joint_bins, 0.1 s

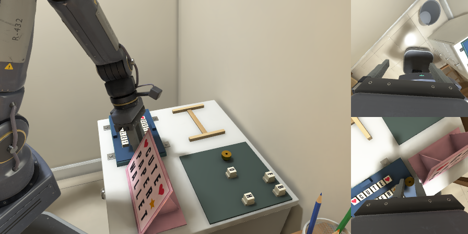R joints -3 21 -19 128 -50 39 -81, 319 -341 766, -8 -27 -96, -94 -29 16, 26. L joints -28 7 -9 107 -19 73 26, 368 168 958, 0 0 -100, 0 -100 0, 110. Torso joints 400. Base. Camera -94 -667 1226, 72 37 -58, 46 -89 -1

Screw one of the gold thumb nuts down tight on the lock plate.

122 129 121 128 132 126 169 48 128 128 128 128 128 128 128 255 128 128 128 128
